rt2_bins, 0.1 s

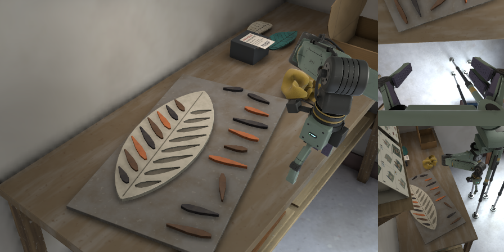R 383 390 221, 15 1 -99, 3 -100 0, 120. Base. Camera 64 1134 917, 53 -59 -61, -74 -67 1

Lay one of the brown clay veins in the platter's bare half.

0 128 128 128 128 128 128 0 137 139 128
